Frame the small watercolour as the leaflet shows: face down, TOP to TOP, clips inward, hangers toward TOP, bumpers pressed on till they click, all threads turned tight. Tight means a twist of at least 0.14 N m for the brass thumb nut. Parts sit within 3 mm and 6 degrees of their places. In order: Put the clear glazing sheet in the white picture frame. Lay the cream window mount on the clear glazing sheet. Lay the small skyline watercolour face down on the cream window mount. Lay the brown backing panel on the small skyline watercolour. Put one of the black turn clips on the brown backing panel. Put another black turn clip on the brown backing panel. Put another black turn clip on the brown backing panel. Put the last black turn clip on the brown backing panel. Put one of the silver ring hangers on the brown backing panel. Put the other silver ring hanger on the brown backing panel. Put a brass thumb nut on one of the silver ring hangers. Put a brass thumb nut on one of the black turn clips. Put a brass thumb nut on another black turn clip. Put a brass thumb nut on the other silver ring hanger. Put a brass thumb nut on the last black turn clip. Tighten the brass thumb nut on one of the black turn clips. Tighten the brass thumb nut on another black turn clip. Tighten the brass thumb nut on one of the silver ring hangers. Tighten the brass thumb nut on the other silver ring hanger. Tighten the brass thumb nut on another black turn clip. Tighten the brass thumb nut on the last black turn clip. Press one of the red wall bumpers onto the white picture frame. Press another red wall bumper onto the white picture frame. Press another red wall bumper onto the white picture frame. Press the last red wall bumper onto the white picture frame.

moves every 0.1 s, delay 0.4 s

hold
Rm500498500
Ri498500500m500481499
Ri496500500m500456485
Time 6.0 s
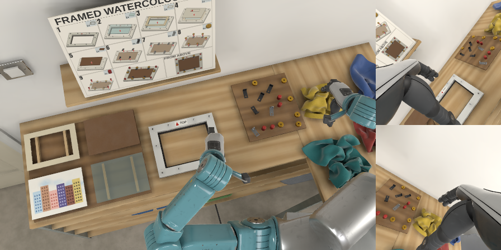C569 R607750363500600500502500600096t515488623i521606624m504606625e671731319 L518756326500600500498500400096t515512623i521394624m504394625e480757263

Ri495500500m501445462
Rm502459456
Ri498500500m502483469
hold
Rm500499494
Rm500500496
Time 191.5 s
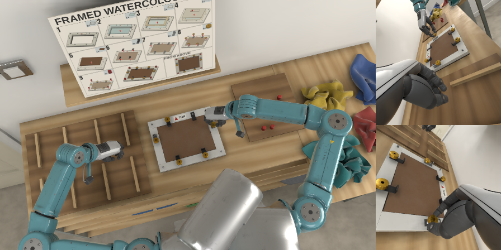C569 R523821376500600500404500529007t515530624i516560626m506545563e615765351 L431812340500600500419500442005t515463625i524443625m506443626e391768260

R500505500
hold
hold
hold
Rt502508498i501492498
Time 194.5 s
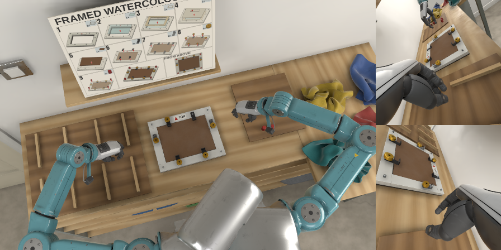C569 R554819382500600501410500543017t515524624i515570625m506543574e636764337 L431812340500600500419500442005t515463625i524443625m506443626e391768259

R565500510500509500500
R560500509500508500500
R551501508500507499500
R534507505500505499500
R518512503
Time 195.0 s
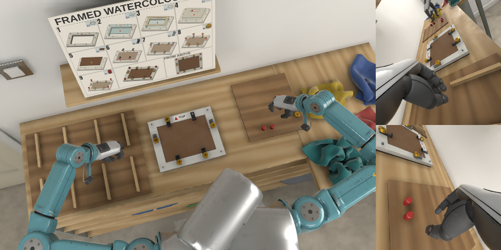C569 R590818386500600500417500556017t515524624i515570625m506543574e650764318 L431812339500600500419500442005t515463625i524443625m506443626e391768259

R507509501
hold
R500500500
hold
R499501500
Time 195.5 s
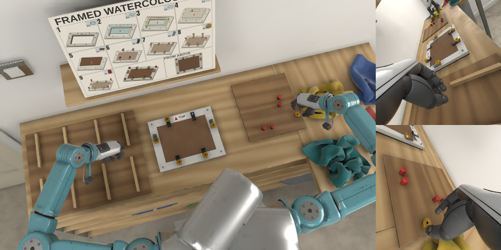C569 R609822389500600500423500563017t515524624i515570625m506543574e654764310 L431812339500600500419500442005t515463625i524443625m506443626e391768259

R498507500
R498513499499501500500
R499514499
R500512499t500503500i500498500
R500507500t500505500i500496500
Rt500505500
Rt500505500i500496500
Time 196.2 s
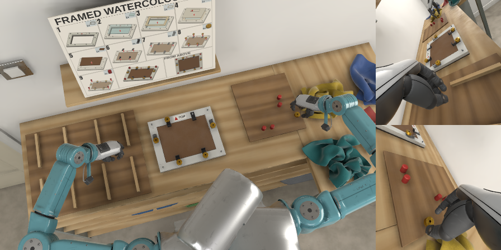C569 R608825389500600500423500564017t515524624i515570625m506543574e653765310 L431812340500600500419500442005t515463625i524443625m506443626e391768259

Rt500504500i500496500
Rt499504500i500496500
Rt499500500i500498500
Rt500504499i500497499
Rt501508498i501493498m500500498
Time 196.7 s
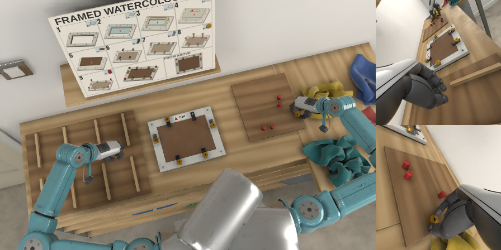C569 R608828389500600500423501564010t516529625i515566625m506543574e653765311 L431812340500600500419500442005t515463625i524443625m506443626e391768260

Rt501511496i501491497m500500497
Rt501510497m500500497
Rt501510497i502490497m500500497
R500498500m500500497
R498488500m500500497
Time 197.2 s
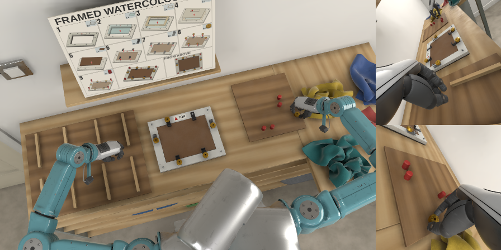C569 R608828389500600500423501564007t515532625i515564625m507543573e653765311 L431812340500600500419500442005t515463625i524443625m506443626e391768260

R494478500m500500497
R480478500500498500500
R465484500500496500500m500500497
R450492501500494500500e490498523
R440498500500493500500e486497528
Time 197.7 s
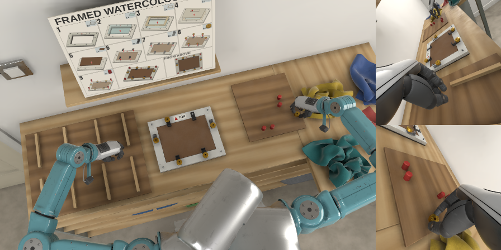C569 R608826389500600500423501564006t515533624i516563625m507543568e653765310 L431812340500600500419500442005t515463625i524443625m506443626e391768260

R436499500500493500500t502510497m500501498
R435500500500493501500
R435500500500493501500
R435500500500493500500e468498537
R435500500501493500500e463497537
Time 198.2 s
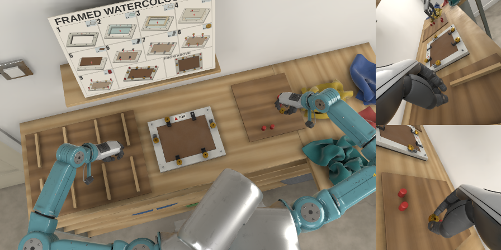C569 R588819389501600500418501558006t515533624i516563625m507543565e649764319 L431812340500600500419500442005t515463625i524443625m506443626e391768260

R435500500501493501500e461498534
R435500500500493501500e457499532
R435499500500493500500e452499530
R435500500500493500500e448500527
R436500500500493501500e447502522
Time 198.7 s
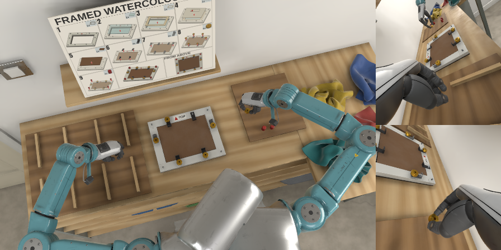C569 R554819390501600500412501547006t516533624i516563625m507544563e634763339 L431812340500600500419500442005t515463625i524443625m506443626e391768260

R442500500501493501500e450502516
R450500500501494501500
R464504500501496500500
R478507500500498500500
R491505501
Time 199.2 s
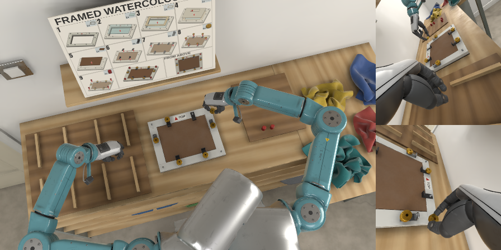C569 R519819390500600499406501535006t516533624i516563625m507544563e607763354 L431812340500600500419500442005t515463625i524443625m506443626e391768260

hold
hold
hold
R502502499
R503504498
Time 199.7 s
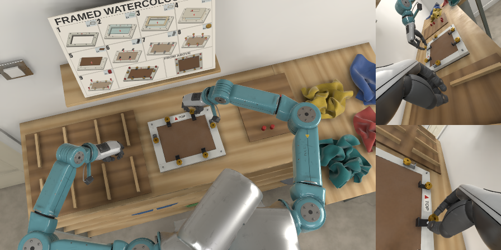C569 R502821390501600499404501529006t516533624i516563625m507544563e592765357 L431812340500600500419500442005t515463625i524443625m506443626e391768260

R501505500
R499505502
R498505501
R500504500
hold
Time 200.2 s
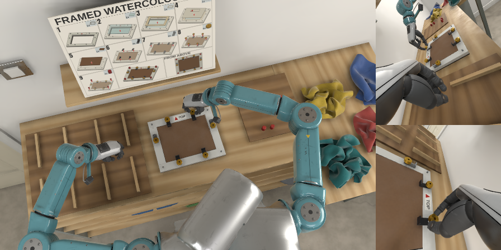C569 R503822389500600500404500529006t516533624i516563625m507544563e592766357 L431812340500600500419500442005t515463625i524443625m506443626e391768259

R500501500
hold
hold
Rt501507498i501493498
Rt500502499i500498499
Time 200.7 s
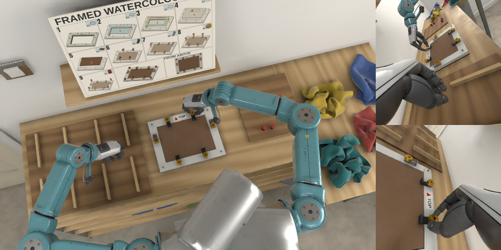C569 R503824390500600500404500529006t516533624i516563625m507544563e592767357 L431812340500600500419500442005t515463625i524443625m506443626e391768259

Rt500499500i500501500
Rt500499500i500501500
Rt500499500i500502500
Rt500498500i500502500
Rt500497500i500503500
Ri500502500
Rt500496500m500499505
Ri500501500m500500506
Rt499497500m500501507
Ri499501500m499500506
Rm499499505
R500497500m500500502
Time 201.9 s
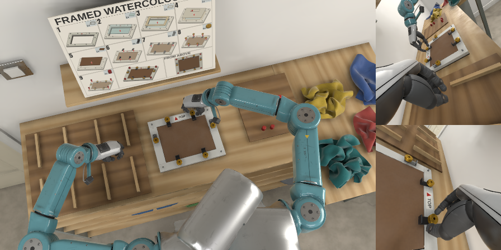C569 R503824390500600500404500529014t516526624i516568625m507544566e592767357 L431812340500600500419500442005t515463625i524443625m506443626e391768259

R500492500m500500502
R500485500
R500482500501500500500
R500488500
R500495500
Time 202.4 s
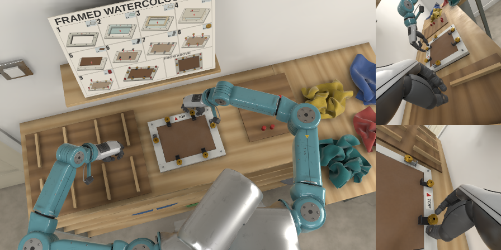C569 R503823390500600500404500529017t515524624i515569625m506544573e592767357 L431812340500600500419500442005t515463625i524443625m506443626e391768259

hold
hold
Ri500501500
Rt500496501i501506502m500500504
Rt500485502i500516502m499505522
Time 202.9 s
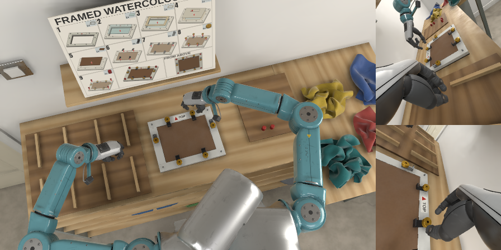C569 R503817390500600501404500529017t515524624i515569625m506543574e592764357 L431812340500600500419500442005t515463625i524443625m506443626e391768259

Rt500474501i503526501m498528544
Rt500471499i507528498m499552544
Rt500477497i506517498m500555526
Ri506510497m502533506
Ri503504499m502517500
hold
Rt500502501i500498500m501496500 L501500500
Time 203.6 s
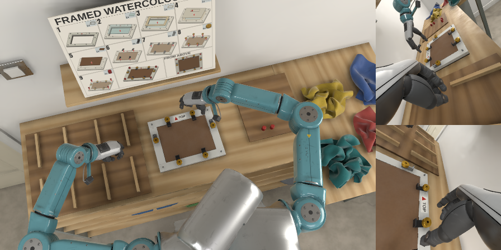C569 R503817390500600500404500529067t515500626i518596627m504568619e592764357 L431812340500600500419500442005t515463625i524443625m506443626e391768259

R500500500500498500500t500508502i500492501m500489500 L504500500500497500500
R500501500500496501500t500513501i500489500m500489499 L507501500500493500500
R500501500500495501500t500513501m500488500 L510501499500490500500
R501500500500494500500i500497498m500488500 L512501499500489500500
R500500500500493500500t500508499i500494499m500488500 L515502500500487500500
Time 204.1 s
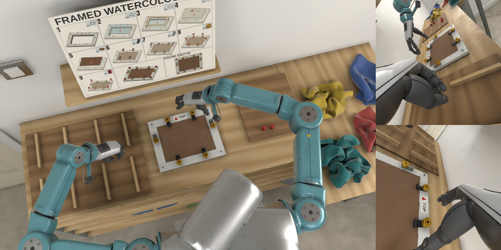C569 R503817390500600500404500529096t515488623i524603625m507604626e592764357 L431812339500600500419500442005t515463625i524443625m506443626e391768259

R500501500500493500500t500509500i500489500m500488500 L516503500500485500500
R500500500500493500500t500510500i500488500m500488500e496500501 L518503499500483500500
R500500500500492500500t500510500i500488500m500488500 L519502499500482500500
R500500500500492500500t500509500i500488500m500488500 L520502499500482500500
R500501500500492500500t500509500i500488500m500488500 L520502499500482499500
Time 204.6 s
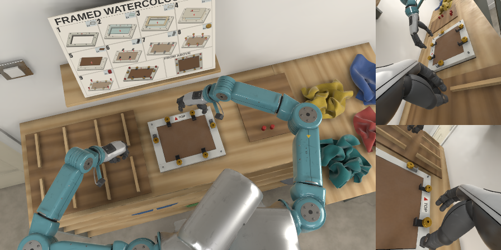C569 R503818390500600501402499519068t515504625i523590625m506584625e592766357 L437813339500600500430500428005t515463625i524443625m506443626e391768258

R500501500500492500500t500510500i500488500m500488500 L520503499500482499500
R500501500500491500500t500511500i500487500m500495500 L520502500500481500500
R500501500500491500500t500512500i500494500m500496500 L520502500500481500500
R500500500500492500500t500511500i500494500 L520502500500482500500
R500500500500492500500t501508497i500495498m500494498 L519503502500482500500
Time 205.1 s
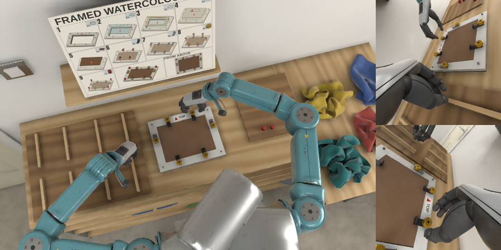C569 R503818390499600501400499505034t515519625i524571626m507565625e590767357 L447814339500600499457499410005t515463625i524443625m506443626e391769260

R500501500500492500500t500502500i500497500m500499500 L518503505500481500500e510506534
R500501500500492499500t500504499i500498499m500498499 L518503506500481500500e512505536
R500500500500491499500t501512497i499495499m499496498 L519502506501482500500
R500500500500491500500t500499500i500501500m500501500 L520502503500482500500
R500501500500492500500t500497501m500503501 L520503500500481500500
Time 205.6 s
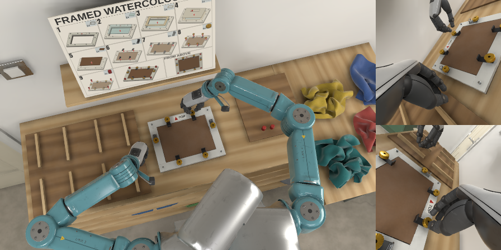C569 R503818390499600500401499490007t515535624i524557625m507557625e587769358 L457815339500600500489500401005t515463625i524443625m506443626e394772273

R500501500500492500500 L521503496500481500500
R500500500500492500500 L522503493500482500500e527502536
R500500500500492500500 L521502493500482500500e529495536
R500501500500492500500 L521502494500482500500e531492534
R500501500500492500500 L521503496500482500500e532486533
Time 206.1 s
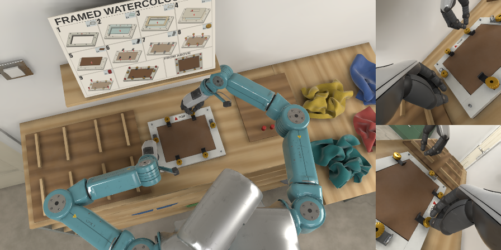C569 R503819390500600500403500474003t516538623i523556625m506556624e583770358 L467816341500600500523500403005t515463625i524443625m506443626e403776292

R500500500500492500500 L520502498500482500500e533475530
R500500500500493500500 L519502499499482500500e533472526
R500500500500494500500 L518502500500483500500e532475522
R500501500500494500500 L516502500500485500500e529482517
R500502500500495499500 L514501500500487500500e525487513
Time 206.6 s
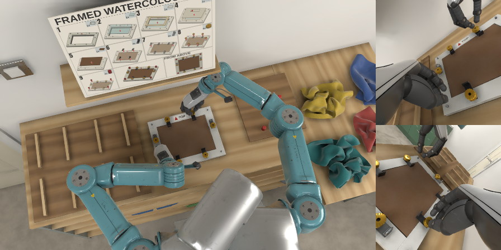C569 R503819390499600500408500460006t515536624i524557625m506557625e578771357 L478818338500600501553500415005t515463625i524443625m506443626e419774310

R500502500 L511501499500489500500e520491509
R500503500501499500500 L510502499500491500500e517493507
L506503500500495500500e511494504
R500502500500499500500 L503504500500498500500e505495502
L500503500e501497501
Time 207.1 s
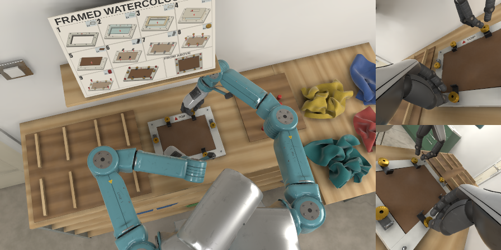C569 R503819390500600500414500450006t515536624i524557625m506557625e573771357 L487819338500600501576501435005t515463625i524443625m506443626e435763321

Le500499500
hold
hold
R500501500
hold
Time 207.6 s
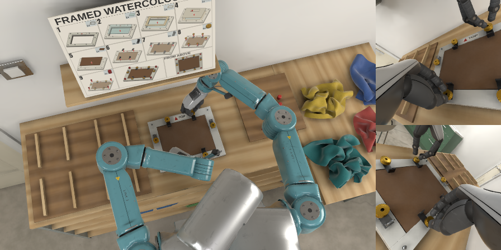C569 R503820390500600500415500448006t515536624i524557625m506557625e573771357 L490820337499600501581501442005t515463625i524443625m506443626e440760323

R500503500 L501503501499500499500
R501508500500501500500 L501508503e501498501
R501510501500512500500 L500509504499510500500e497489499
R501506501500531499500e538499503 L500506502499530500500e482488492
R502505501499544499500e546488502 L501505501499544499500m501498501e469491485
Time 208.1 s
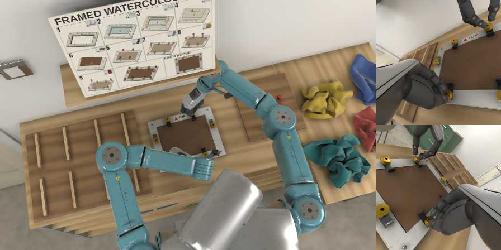C569 R503820390500600500414500448006t515536624i524557625m506557625e573771357 L490820337499600501581501441005t515463625i524443625m506443626e440760323

R502505501499545500500t499500500m500501502e539483500 L500505500500545499500i501496502e465493481
R502505500499541501500 L500505500500542499500e465494478
R502505500499539500500 L500505500499540500500t500500499i502495502m501497501e466495477
R502505500499538500500e509486500 L500505500499539500500i502494502e467497475
R502506500499538500500m500501502e504502500 L500505499499538500500i502493503m500497502e469498474
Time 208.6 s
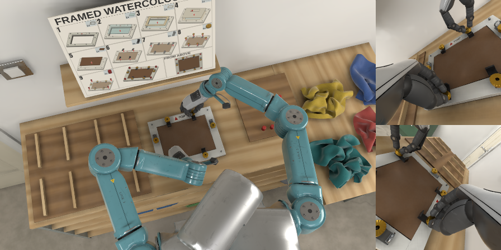C569 R503822389501600501401501483005t516536624i524557625m506557624e585770358 L490822338500600500556500417003t515463625i523446624m506445624e434755320

R501506499499539500500m500502502e498518500 L500505499499539500500i502492503m500497502e472497473
R501506499499541499500e490525500 L500505499499541499500i502491503m500497502e476495474
R501506500499544499500 L500506499499543499500m500497502e483490478
R501506500499544500500m501502502 L500506499499544500500t500500501i503490503e492483486
R501506500500538500500 L500506499499538500500i503489503e503480496
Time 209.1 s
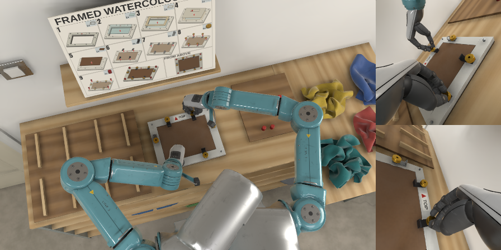C569 R503822389500600501414499551005t515536624i524557625m506556625e593763357 L489822339500600500487500401003t515463624i523447624m507444625e416751308

R501506500499531499500e485504500 L500506500499530499500i503489502e509479502
R501505499499527499500m500503503e477504499 L500506500500526500500m500496502e508489504
R501505499499526499500e476504497 L500506501500525500500i503488503e499512504
R500506499499528499500e474501496 L500505501500527500500i500498500e491535504
R500506500499534500500e468500495 L499505501499534500500i498506499e491551505
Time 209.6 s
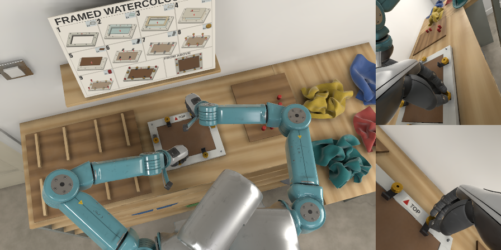C569 R503822389499600501471499596005t515536624i524557625m507556625e583769358 L489822338500600500424500435004t515464625i523446625m506443625e410743298

R500506500499539500500m500504502e463503493 L500505501499540500500t500500499i498507498m500493503e498556510
R500505500499535500500e466505492 L500503501499536499500i499505499e505542512
R500500499499520499500 L500498500500521499500
R501497499499501500500 L500495500500501500500t499500500m501492504
R501496499500480500500 L500495500500479501500
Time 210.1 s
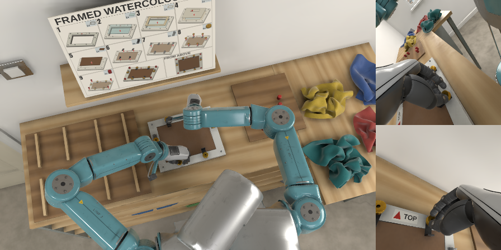C569 R502822389500600501522499597005t515536624i524557625m507556625e570769356 L489822339500600500402500481007t516463625i525438626m506445624e409752300

R501496500500465500500 L500497500500465501500m500502499
R501498500500460500500m500498498 L500498499500460500500m500505498
R501499500500461501500 L500499499500462500500m500505498
R500500500500463501500 L501500498499464500500
R500500500500464500500 L501500499499464500500
